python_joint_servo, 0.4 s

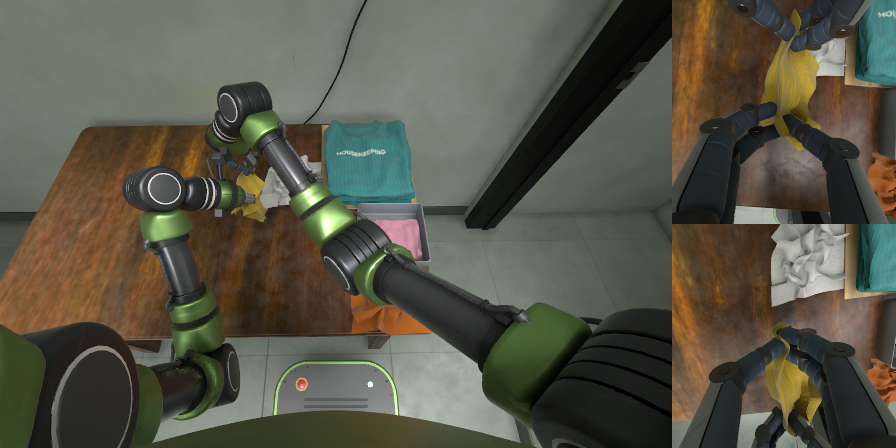R joints -38 45 69 24 -82 128, 610 232 258, 18 -3 -98, -1 -100 3, 0, tips 0 -7 145, 12 5 146, -12 4 147. L joints 13 2 132 46 -108 92, 510 233 257, 50 3 -87, 1 -100 -3, 0, tips 0 5 143, 12 -15 147, -12 -7 144. Torso joints 621. Base. Head 0 60. Camera 101 2 859, 50 0 -87, 0 -100 0
right.servo_j([-0.671, 0.792, 1.198, 0.415, -1.428, 2.242])
right.gripper.move(0.000)
right.move_thumb(0.000, -0.007, 0.145)
right.move_index(0.012, 0.005, 0.146)
right.move_middle(-0.012, 0.004, 0.147)
left.servo_j([0.230, 0.042, 2.311, 0.810, -1.888, 1.603])
left.gripper.move(0.000)
left.move_thumb(0.000, 0.005, 0.143)
left.move_index(0.012, -0.015, 0.147)
left.move_middle(-0.012, -0.007, 0.144)
torso.move(0.621)
base.move(0.000, 0.000, 0.000)
head.move(-0.001, 1.049)

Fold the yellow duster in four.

right.servo_j([-0.685, 0.800, 1.139, 0.426, -1.382, 2.243])
right.move_thumb(0.000, 0.009, 0.137)
right.move_index(0.012, -0.007, 0.141)
right.move_middle(-0.012, -0.009, 0.141)
left.servo_j([0.269, 0.027, 2.287, 0.822, -1.895, 1.564])
left.gripper.move(0.003)
left.move_thumb(0.000, 0.010, 0.145)
left.move_index(0.012, -0.008, 0.147)
left.move_middle(-0.012, -0.012, 0.146)
head.move(0.002, 1.049)
